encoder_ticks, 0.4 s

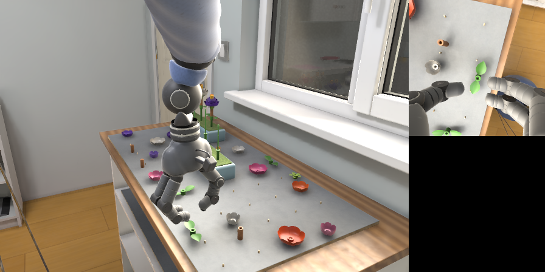R joints 95 66 -121 129 -68 -18 -38, 521 -398 65, 5 -3 -100, -99 -12 -4, 35, tips 0 -32 161, 15 25 159, -15 25 159. Torso joints 800. Base. Camera 261 -943 469, 44 83 -35, 88 -47 0
3134,2800,667,3512,1276,1844,1618,35,0,-32,161,15,25,159,-15,25,159,800,0,0,2048

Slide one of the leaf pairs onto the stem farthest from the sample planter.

3126,2807,665,3486,1291,1881,1652,35,0,-29,158,15,28,159,-15,28,159,800,0,0,2048
